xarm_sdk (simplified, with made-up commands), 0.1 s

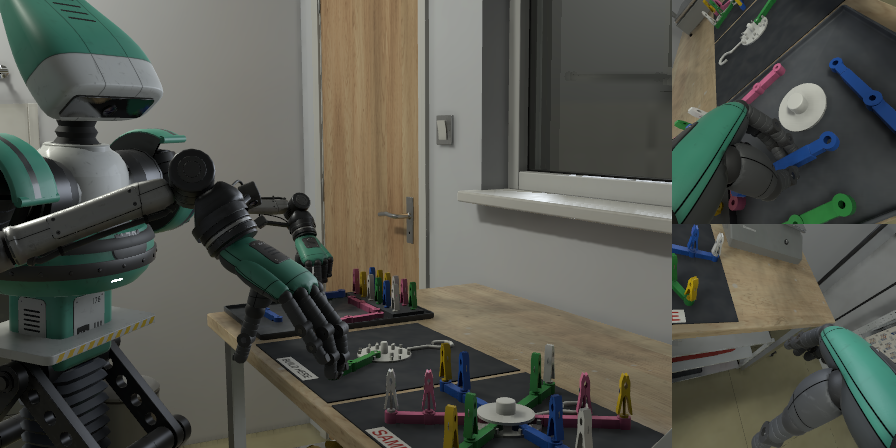R 524 -285 187, 0 0 -100, 100 0 0, 96, tips 15 -12 123, 21 106 124, 4 106 125, -13 107 122, -28 104 102. L 154 643 39, 1 0 -100, -70 71 0, 10, tips 15 -33 124, 24 -57 126, 6 -58 125, -10 -40 60, -21 -39 55. Base. Camera 876 -1049 441, -36 93 -13, 93 36 -2
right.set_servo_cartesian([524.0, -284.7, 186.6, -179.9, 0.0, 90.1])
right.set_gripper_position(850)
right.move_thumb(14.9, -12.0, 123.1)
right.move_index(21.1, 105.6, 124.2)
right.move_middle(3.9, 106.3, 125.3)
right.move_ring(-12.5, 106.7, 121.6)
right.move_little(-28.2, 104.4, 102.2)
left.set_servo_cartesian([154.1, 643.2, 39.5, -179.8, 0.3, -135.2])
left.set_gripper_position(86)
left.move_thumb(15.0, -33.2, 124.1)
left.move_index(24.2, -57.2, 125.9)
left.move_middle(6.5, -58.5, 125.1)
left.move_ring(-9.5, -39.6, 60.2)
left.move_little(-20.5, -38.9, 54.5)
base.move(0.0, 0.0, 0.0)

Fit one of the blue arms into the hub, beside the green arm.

right.set_servo_cartesian([524.2, -285.1, 186.4, -179.9, 0.0, 90.1])
left.set_servo_cartesian([155.8, 640.6, 80.8, -179.8, 0.2, -135.7])
left.set_gripper_position(0)
left.move_thumb(16.1, -44.7, 120.7)
left.move_index(22.8, -51.0, 123.9)
left.move_middle(6.1, -53.4, 123.0)
left.move_ring(-9.6, -40.2, 58.0)
left.move_little(-20.6, -38.9, 53.3)
base.move(0.0, -0.1, 0.0)
